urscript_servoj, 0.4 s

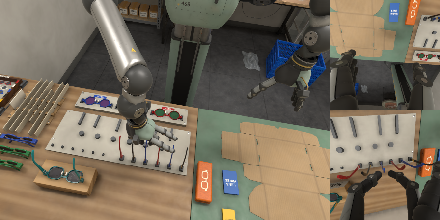R joints 97 14 -115 60 -70 27 49, 638 -109 158, -9 15 -98, 3 99 15, 14, tips 0 -17 145, 23 102 129, 0 15 147, -23 101 131. L joints 138 46 -131 113 -75 27 -121, 486 291 327, 0 0 -100, 0 -100 0, 126, tips 0 76 145, 23 -74 147, 0 -74 147, -23 -74 147. Torso joints 780. Base. Camera 991 -34 815, -61 -4 -79, -16 98 8
servoj([1.6862, 0.2437, -2.0011, 1.0451, -1.2170, 0.4629, 0.8611]) # right
rq_move(227) # right
set_thumb([0.000, -0.017, 0.145]) # right
set_index([0.023, 0.102, 0.129]) # right
set_middle([0.000, 0.015, 0.147]) # right
set_ring([-0.023, 0.101, 0.131]) # right
servoj([2.4014, 0.8105, -2.2851, 1.9735, -1.3051, 0.4687, -2.1168]) # left
rq_move(0) # left
set_thumb([0.000, 0.076, 0.145]) # left
set_index([0.023, -0.074, 0.147]) # left
set_middle([0.000, -0.074, 0.147]) # left
set_ring([-0.023, -0.074, 0.147]) # left
set_torso([0.780])
set_base([0.000, 0.000, 0.0000])

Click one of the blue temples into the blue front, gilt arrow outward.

servoj([1.6629, 0.2537, -1.9939, 1.0598, -1.1946, 0.4302, 0.8769]) # right
rq_move(246) # right
set_thumb([0.000, -0.012, 0.145]) # right
set_middle([0.000, 0.010, 0.147]) # right
set_ring([-0.023, 0.103, 0.129]) # right
